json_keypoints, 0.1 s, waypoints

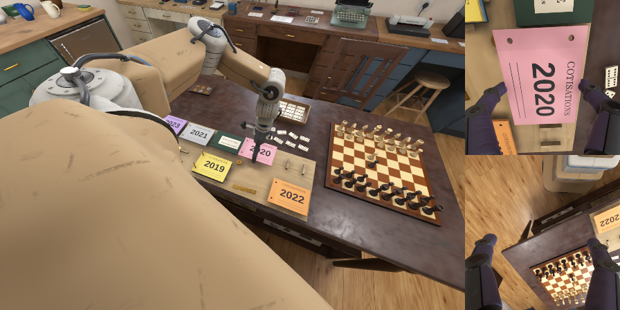R 326 -249 351, 0 0 -100, 0 100 0, 126, tips 0 -74 146, 0 74 147. L 400 308 63, 1 0 -100, 87 49 1, 99, tips 0 58 146, 0 -57 147. Base. Head 52 56. Camera 64 56 633, 34 44 -83, 79 -62 0
{"right": {"points": [326.3, -248.7, 470.7, 325.8, -321.6, 350.6, 325.9, -175.5, 350.8], "thumb": [0.0, -74.4, 146.1], "index": [0.0, 73.7, 146.7]}, "left": {"points": [398.6, 307.2, 182.6, 451.7, 336.7, 63.2, 347.8, 278.7, 62.0], "thumb": [0.0, 58.4, 146.4], "index": [0.0, -57.2, 147.5]}, "base": [0.0, 0.0, 0.000], "head": [0.908, 0.979]}

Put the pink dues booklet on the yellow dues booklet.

{"right": {"points": [326.0, -248.3, 470.8, 325.7, -321.2, 350.8, 325.9, -175.1, 350.9]}, "left": {"points": [339.8, 328.5, 212.6, 385.6, 354.7, 92.8, 294.7, 303.0, 92.4], "thumb": [0.0, 41.5, 147.0], "index": [0.0, -31.6, 147.1]}, "base": [0.4, -0.4, -0.001], "head": [0.906, 0.979]}
